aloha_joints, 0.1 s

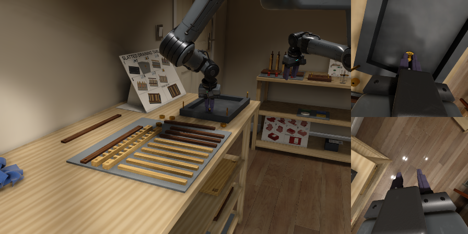R joints -14 8 10 114 -5 -83 3, 408 -378 144, 29 -20 -94, -10 -98 18, 40. L joints 14 35 -52 96 -43 -49 59, 382 127 33, 23 -19 -95, -62 -78 0, 11. Torso joints 668. Base. Camera -812 862 469, 86 -40 -32, -42 -91 0
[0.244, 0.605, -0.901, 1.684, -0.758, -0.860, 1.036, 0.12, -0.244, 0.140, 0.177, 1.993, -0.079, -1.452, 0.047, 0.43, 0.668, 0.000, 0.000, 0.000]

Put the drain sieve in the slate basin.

[0.244, 0.605, -0.901, 1.684, -0.757, -0.860, 1.035, 0.39, -0.244, 0.140, 0.177, 1.993, -0.079, -1.452, 0.047, 0.43, 0.668, 0.000, 0.000, 0.000]
